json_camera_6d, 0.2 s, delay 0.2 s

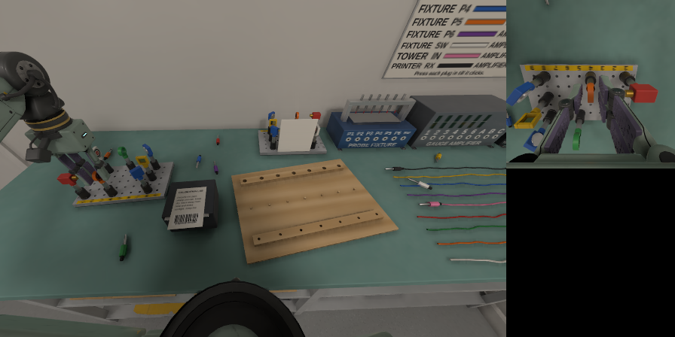R -413 16 484, 0 71 70, -99 8 -9, 25. Base. Camera 452, 0 -71 -70
{"arm": {"position": [-0.413, 0.016, 0.484], "rotation": [0.119, 0.695, -0.709, -0.993, 0.082, -0.087], "gripper": 0.025}, "base": [0.000, 0.000, 0.000]}

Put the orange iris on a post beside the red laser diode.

{"arm": {"position": [-0.413, 0.002, 0.471], "rotation": [0.119, 0.694, -0.710, -0.993, 0.083, -0.086], "gripper": 0.025}, "base": [0.000, 0.000, 0.000]}
